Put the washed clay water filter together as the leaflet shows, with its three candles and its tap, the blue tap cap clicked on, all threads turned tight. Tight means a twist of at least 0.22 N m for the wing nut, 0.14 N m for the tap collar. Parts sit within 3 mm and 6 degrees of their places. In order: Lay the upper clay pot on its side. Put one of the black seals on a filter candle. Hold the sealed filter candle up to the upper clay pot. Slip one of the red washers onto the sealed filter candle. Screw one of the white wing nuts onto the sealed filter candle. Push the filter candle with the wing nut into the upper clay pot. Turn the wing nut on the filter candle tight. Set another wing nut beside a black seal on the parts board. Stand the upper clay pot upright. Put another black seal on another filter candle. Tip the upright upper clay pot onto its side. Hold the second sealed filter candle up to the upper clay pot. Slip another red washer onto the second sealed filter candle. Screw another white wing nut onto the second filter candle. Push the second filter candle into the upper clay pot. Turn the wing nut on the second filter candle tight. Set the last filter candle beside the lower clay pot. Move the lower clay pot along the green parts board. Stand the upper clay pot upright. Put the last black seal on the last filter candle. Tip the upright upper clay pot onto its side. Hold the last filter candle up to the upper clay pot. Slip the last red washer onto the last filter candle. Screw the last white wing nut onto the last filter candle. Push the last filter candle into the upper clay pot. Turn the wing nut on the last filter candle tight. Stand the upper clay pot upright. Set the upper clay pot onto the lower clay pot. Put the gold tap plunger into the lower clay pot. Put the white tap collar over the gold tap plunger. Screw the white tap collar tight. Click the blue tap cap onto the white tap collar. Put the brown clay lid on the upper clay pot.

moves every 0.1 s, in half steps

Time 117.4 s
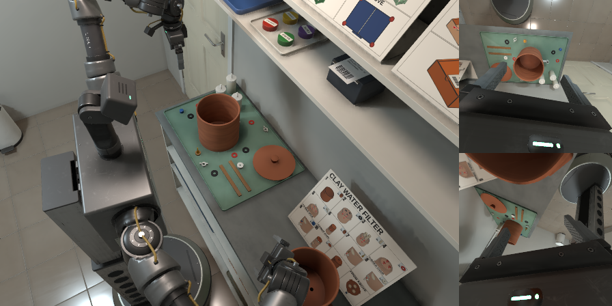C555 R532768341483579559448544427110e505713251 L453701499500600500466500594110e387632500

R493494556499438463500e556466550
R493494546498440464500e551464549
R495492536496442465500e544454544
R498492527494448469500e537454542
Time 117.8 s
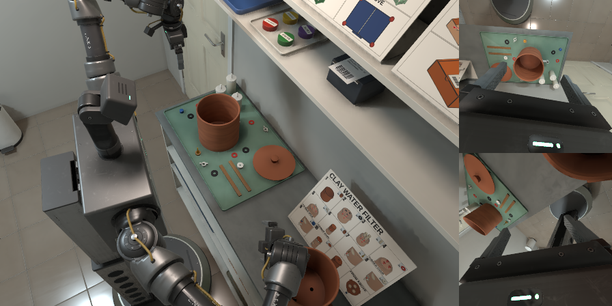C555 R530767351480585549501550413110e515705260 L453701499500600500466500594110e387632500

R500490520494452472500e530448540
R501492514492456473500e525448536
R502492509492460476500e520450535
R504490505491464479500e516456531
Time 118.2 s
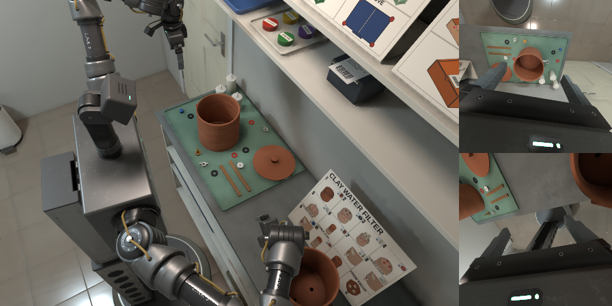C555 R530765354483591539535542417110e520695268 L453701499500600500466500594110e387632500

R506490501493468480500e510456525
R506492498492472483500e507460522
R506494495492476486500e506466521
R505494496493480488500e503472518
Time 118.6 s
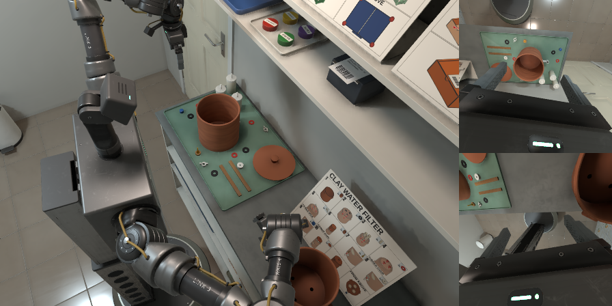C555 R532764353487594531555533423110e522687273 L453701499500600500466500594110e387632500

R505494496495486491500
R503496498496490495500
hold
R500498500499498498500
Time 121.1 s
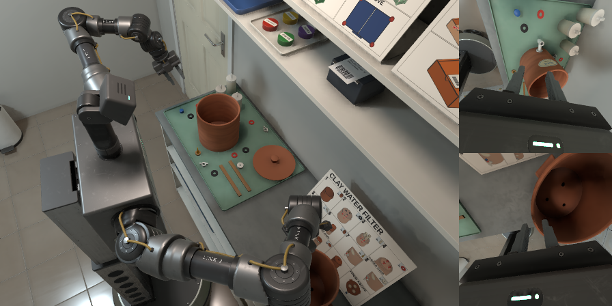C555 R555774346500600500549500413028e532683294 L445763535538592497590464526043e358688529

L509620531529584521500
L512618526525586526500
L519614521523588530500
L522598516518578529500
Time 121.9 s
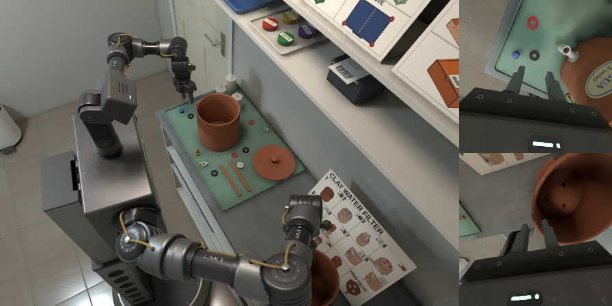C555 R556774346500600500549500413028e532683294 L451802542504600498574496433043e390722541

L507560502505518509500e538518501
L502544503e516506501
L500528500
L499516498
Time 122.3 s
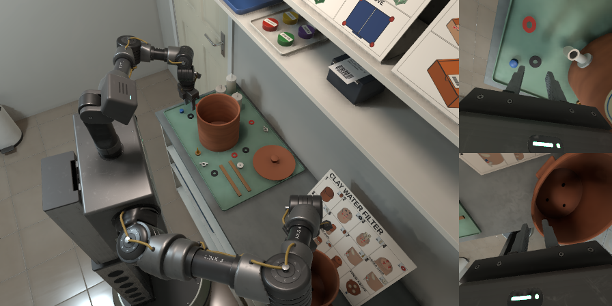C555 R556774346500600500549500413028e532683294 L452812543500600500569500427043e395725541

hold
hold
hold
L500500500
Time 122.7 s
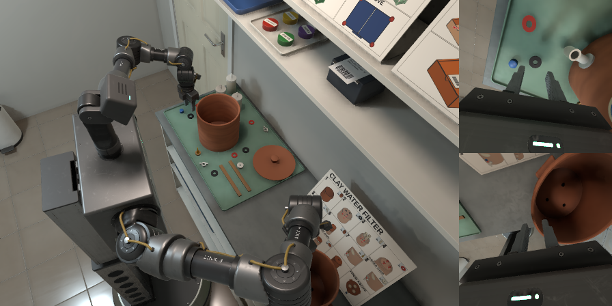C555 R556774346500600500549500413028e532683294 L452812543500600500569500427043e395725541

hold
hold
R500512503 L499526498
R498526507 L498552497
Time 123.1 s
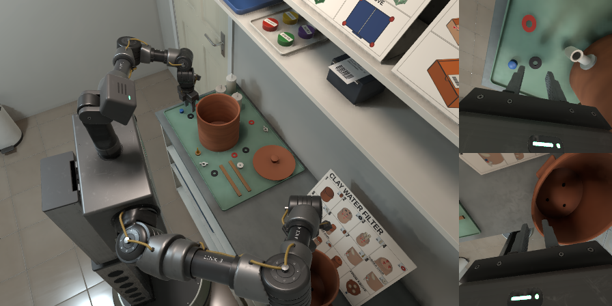C555 R555775347500600500549500413028e532683295 L452816542500600500569500427043e395726541

R498546507 L498564497
R498562507499500498500 L500556500
R500572503e514538512 L500544500
R500574500e513540510 L499532498
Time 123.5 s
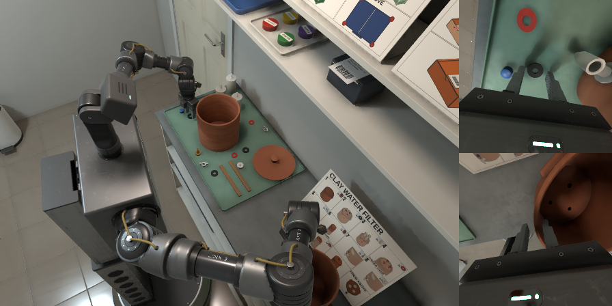C555 R555788348500600500549500413028e534690297 L452826542500600500569500427043e397731540

R500568497e510540507 L500516500
R499562498e508536504
R500546497
R502530499
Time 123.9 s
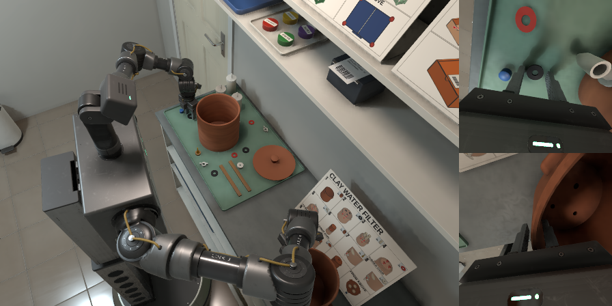C555 R555799347500600500549500413028e536697299 L452828542500600500569500427043e398732540

R500512500
hold
hold
hold
R500500500500500500472
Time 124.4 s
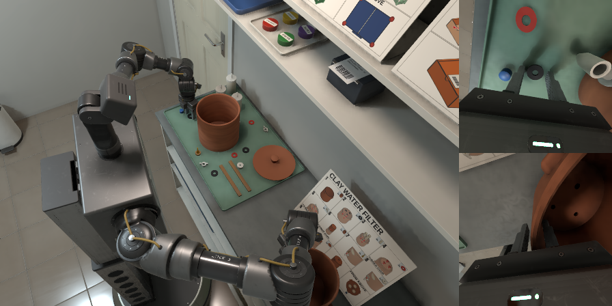C555 R555800347500600500549500413028e536698299 L452828542500600500569500427043e398732540

hold
hold
hold
hold
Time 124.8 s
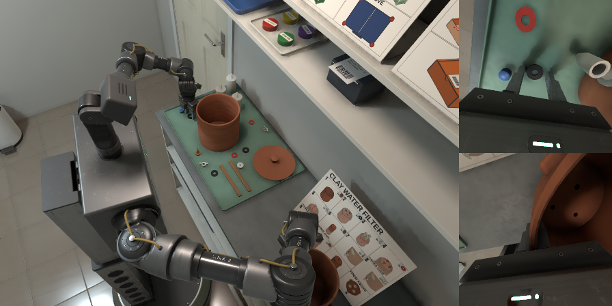C555 R555800347500600500549500413009e536698299 L452828542500600500569500427043e398732540

hold
L498502501
hold
L500504500
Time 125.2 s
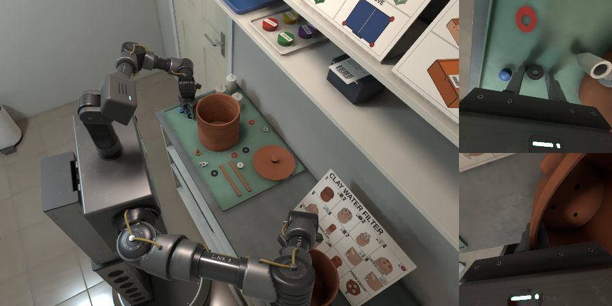C555 R555800347500600500549500413009e536698299 L452828542500600500569500427043e398732540

L500504500
L500506500
L500506500
L500506500
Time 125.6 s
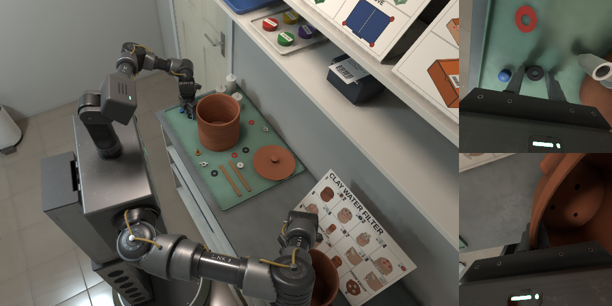C555 R555800347500600500549500413009e536698299 L452829542500600500569500427043e398733540

R500500500500500500500 L500500500
hold
hold
hold
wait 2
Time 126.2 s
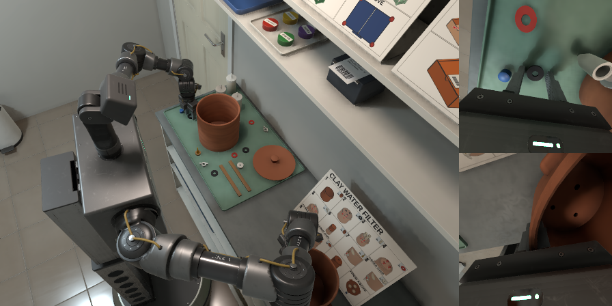C555 R555800347500600500549500413009e536698299 L452829542500600500569500427043e398733540

L500500500500500500487
hold
hold
L500500500500498500500
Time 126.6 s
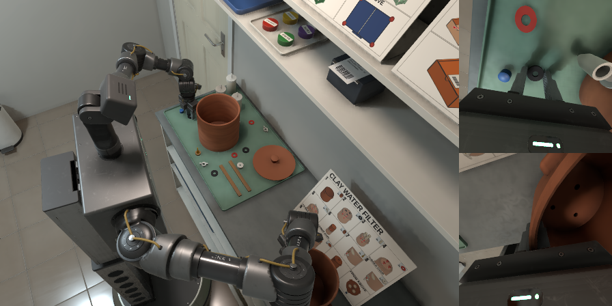C555 R555800347500600500549500413009e536698299 L452829542500600500569500427032e398733540

hold
R502490493505500504500 L500478500500502500500
R506476485513500507500 L500450500500506500497
R512460470523498513500 L515418509495524496500
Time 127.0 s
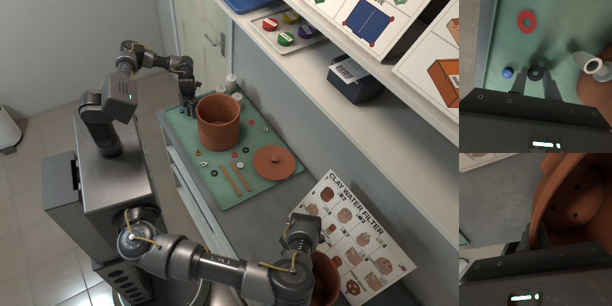C555 R556798346497600505550506413009e535698296 L452823543500600500567500426032e397731540

R515450458531496517500 L534400522490546493500
R518444451533496517500 L556398530486564488500e529460508
R518448448533496517500 L572408535485570487500e549458505
R523454447532494518500 L584422534488570484500e572460505
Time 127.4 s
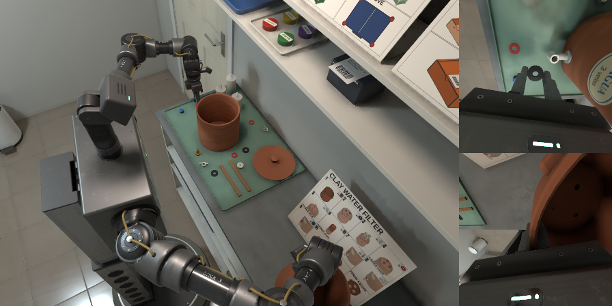C555 R560787336483595528551532420009e528697280 L464803549507599489529487405031e401723542

R523460447529494518500e485508471 L589434530491570485500e584458501
R524464446527494519500e497514492 L597438524496574485500e602448492
R526468445527494519500e509508515 L604438521503578485500e612436485
R526460452527494519500e522494541 L609438514510580487500e621428470
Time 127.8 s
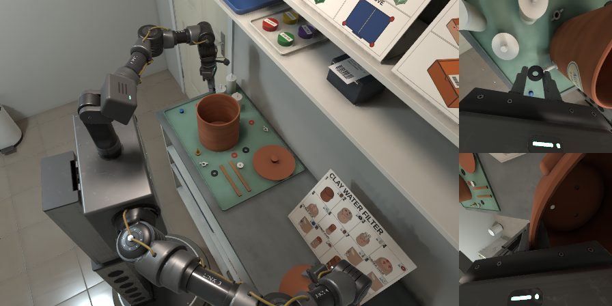C555 R565780325468583546549556433009e527698278 L483791554509598483476486404031e421713540

R520446464525496519500e528482556 L610440511515582491500e631422454
R501444504519498515500 L606442510520580497500e639424438
R479450549508498507500 L596444510524576502500e640438423
R455464580506496501500 L575464508524564505500e617462425
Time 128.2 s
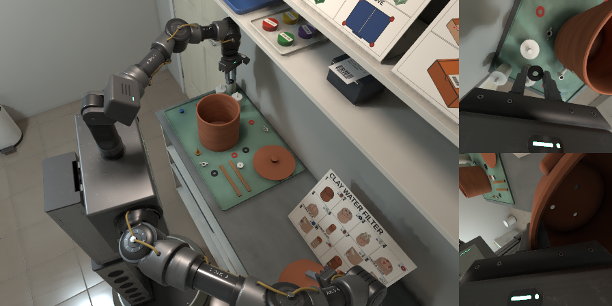C555 R565774328459573555543569441009e530697284 L506779555503600493429497429031e448698529

R445468585507498502500 L552488505519552505500e588488437
R444476581505500504500 L526516505511532504500e554510461
R448480583502498503500 L511534501
R452484585504498502500 L500536503503502500500
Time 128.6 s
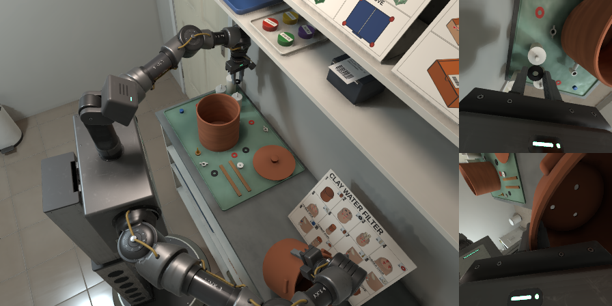C555 R554772344456569558541573445009e527702277 L512782556500600499417499444031e461698520

R450484586504498502500 L495528504502500499500
R448482583504498502500 L494514505
R447482581504498502500
R449484582504498502500
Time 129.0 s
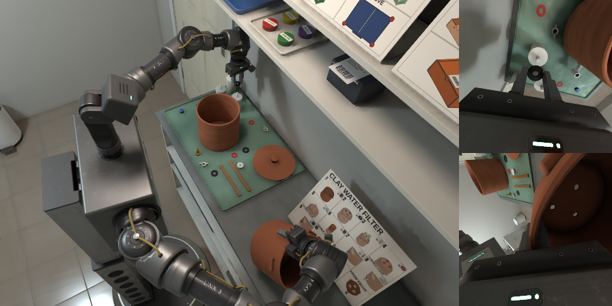C555 R544771361455565561539576448009e527708276 L511785556500600500417500444031e461700521

R449486582504498502500e511510517
R451484583504498502500e515512526 Le499502498
R451484583503498500500e515510529
R449482585504498502500e517508535 L496500501
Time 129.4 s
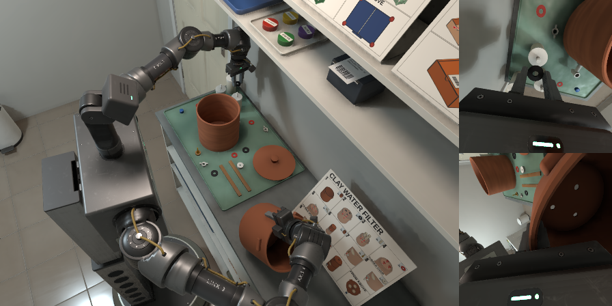C555 R534771378454562563537578450009e529712280 L512785556500600500417500444031e461700521

R448486583505498504500
R448486580505498504500
R449488582507498502500
R456494571510498507500
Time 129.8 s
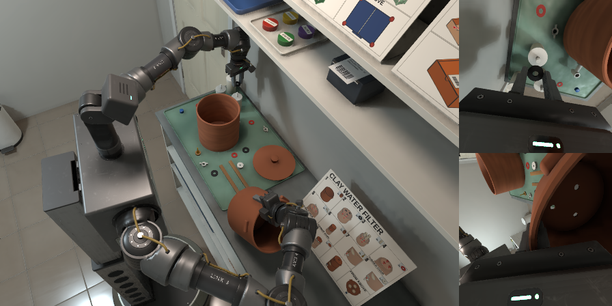C555 R524771394451558566535582454009e533717288 L512785556500600500417500444031e461700521

R467504556516498511500
R491514517521498514500
R517512477526500518500
R537508446527500519500
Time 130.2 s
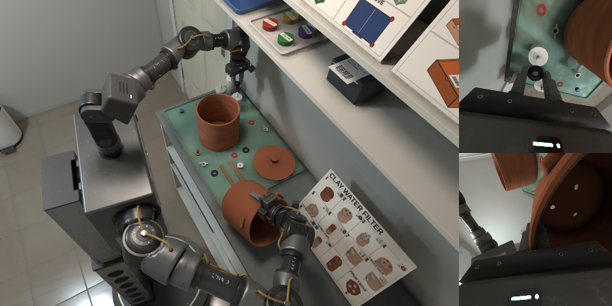C555 R524775396444540573524592468009e532726289 L511785557500600500417500444031e461700521

R544504436527502519500
R540506441527502519500
R539510445529502521500
R530510454523500517500
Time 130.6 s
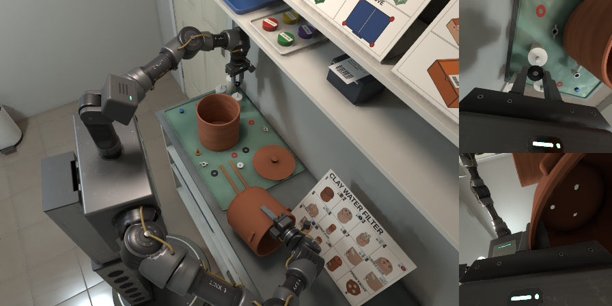C555 R533778384440515579509599488009e528734284 L511785556500600500417500444031e461700521

R523508465518500514500
R511502479510500507500
R503498490
hold
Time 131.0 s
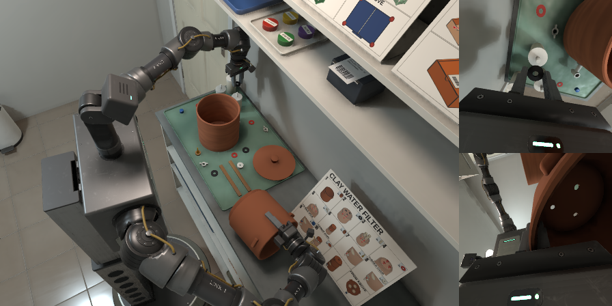C555 R536779380440507579505600494009e527738285 L511785556500600500417500444031e461700521

R497494500500500500500
hold
hold
hold
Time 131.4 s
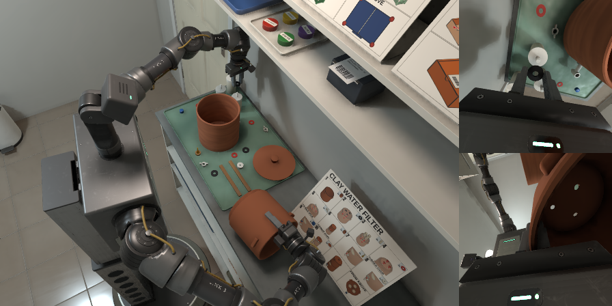C555 R536779380440507579505600494009e527737285 L511785556500600500417500444031e461700521

L496496498
hold
hold
hold
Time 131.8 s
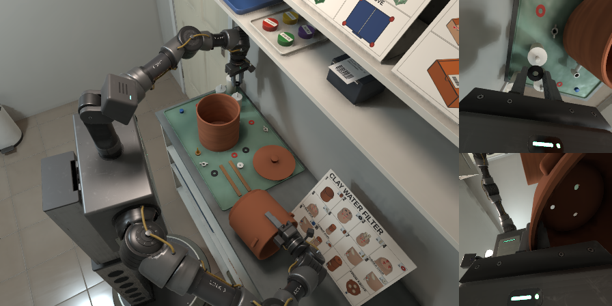C555 R536779380440508579505600494009e527738285 L511785556500600500417500444031e461700521

L497526492
L498552484
L497556487
L498538494
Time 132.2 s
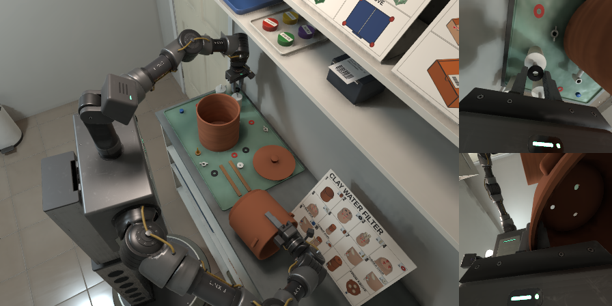C555 R536779380440508579505600494009e527738284 L511793554500600500417500444031e460704522

L497522500
L497512500
L499504498
hold
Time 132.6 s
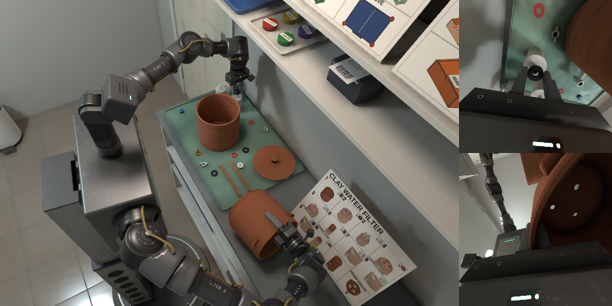C555 R536779380440507579505600494009e527738284 L511796554500600500417500444031e461706522

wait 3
L497500500
L498502501
L498504501
L498504501
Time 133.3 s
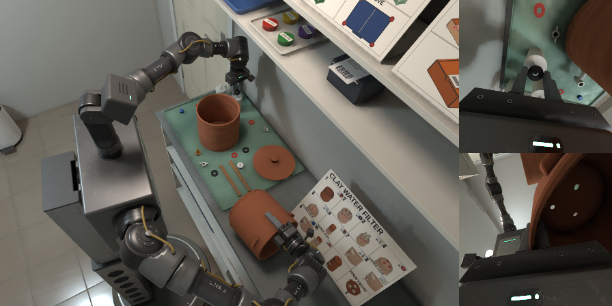C555 R536779380440507579505600494009e527738284 L511797554500600500417500444031e461707522

L497504500
L497502500
L497504500
L497506500
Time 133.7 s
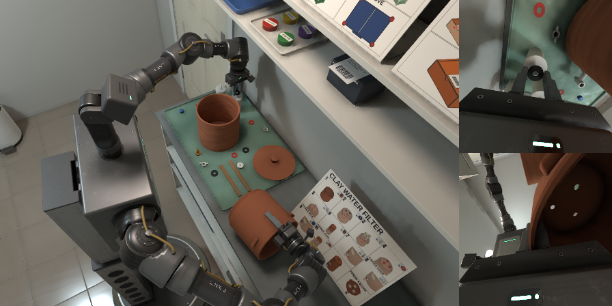C555 R536779380440507579505600494009e527738284 L511798554500600500417500444031e461708522

L499510498
L500510500
L498510501
L497510500
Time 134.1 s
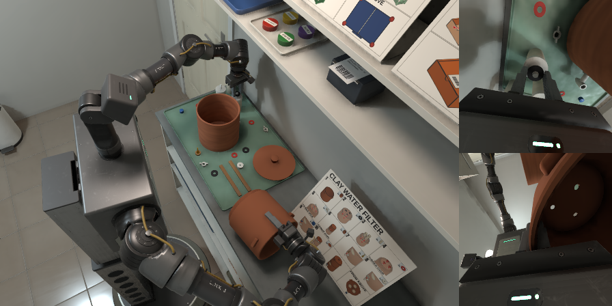C555 R536779380440507579505600494009e527738284 L512800554500600500417500444032e461709521

L497510500
L497510500
L497510500
L499510498
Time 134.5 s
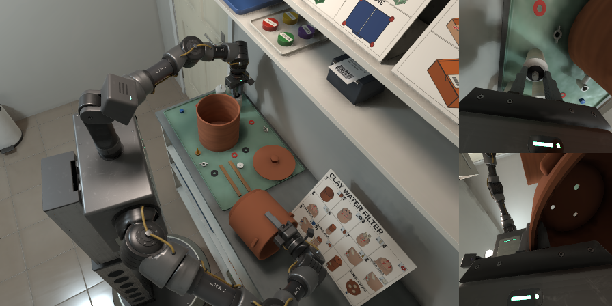C555 R536779380440508579505600494009e527738284 L511802554500600500417500444033e462711521

L499510498
L497510500
hold
L498504501
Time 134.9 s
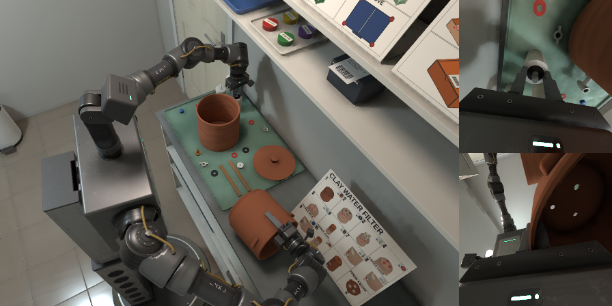C555 R536779380440507579505600494009e527738285 L511804554500600500417500444033e462712521

R497492500 L497498500
hold
hold
hold
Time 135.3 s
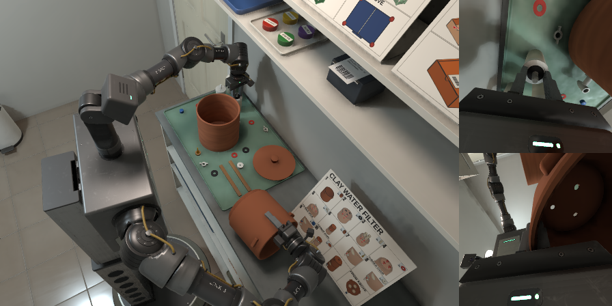C555 R536779381440508579505600494009e527737284 L511804554500600500417500444033e462712521

hold
hold
L498498501500500500539
hold
hold
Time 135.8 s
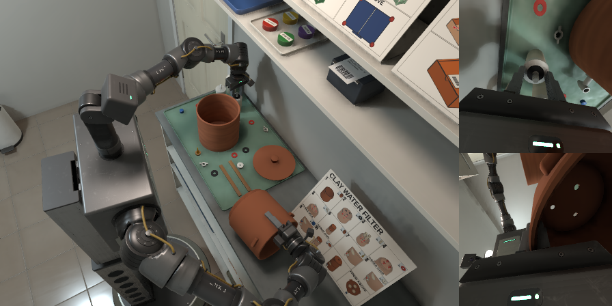C555 R536779381440508579505600494009e527737284 L512804554500600500417500444049e462712521

hold
hold
hold
L497504500
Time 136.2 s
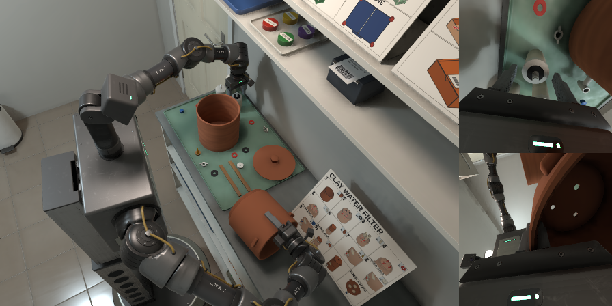C555 R536779381440508579505600494009e527737284 L512804554500600500417500444072e462712521

L494512499
L494524499
L497532500
L497532500
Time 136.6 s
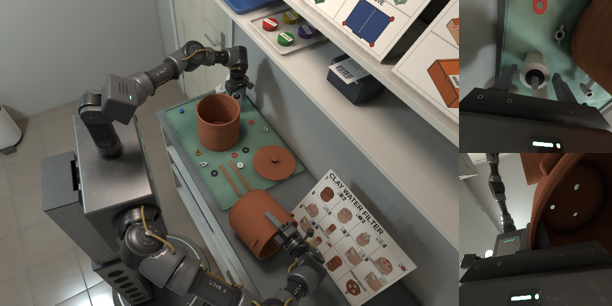C555 R535779381440508579505600494009e527737284 L511809554500600500417500444072e463715520

hold
hold
hold
hold
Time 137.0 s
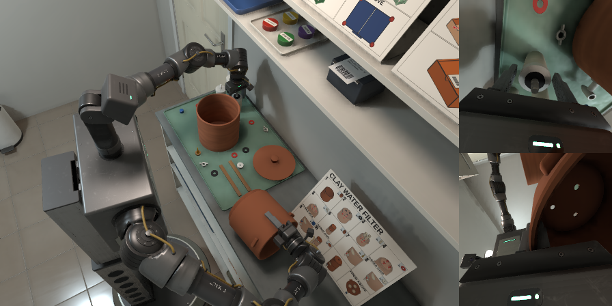C555 R536779381440508579505600494009e527737284 L511810554500600500417500444072e463717520

hold
R497492500500500500500
hold
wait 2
R499494498501500502540 L497498500500500500460
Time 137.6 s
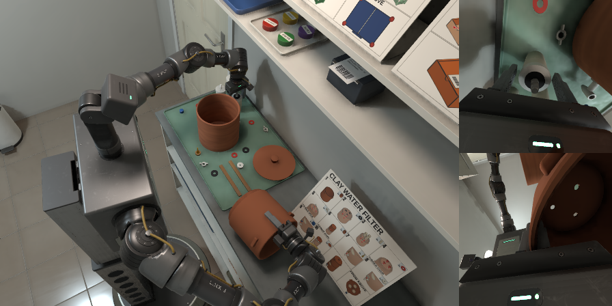C555 R535779381440508579505600494009e527737284 L511811554500600500417500444072e463717520

R499500498501500502540 L497500500500500500460
R499500498500500500540 L497500500500500500460
R497500500500500500540 L499500498500500500460
R497502500500500500540 L500500500500500500460
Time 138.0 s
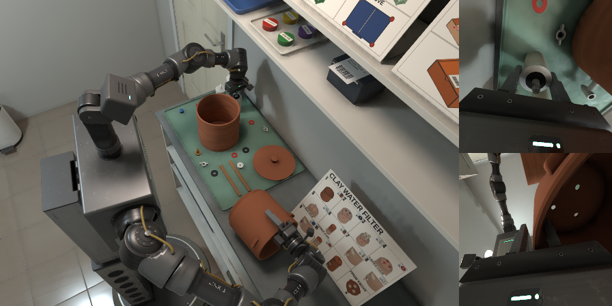C555 R535778381440508579506600494040e527737284 L511810554500600500417500444054e463717519

R499504498500500500530 L500500500500500500490
L500500500500500500490
L500500500500500500490
hold
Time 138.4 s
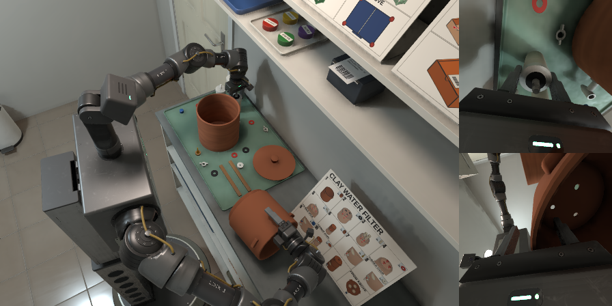C555 R535779380440508579506600494070e527737284 L511810554500600500417500444054e463717519

R510498487 L500480500
R528496464 L500450500
R547492436501500502500 L507414487494488492500
R560490414 L519390465485468484500
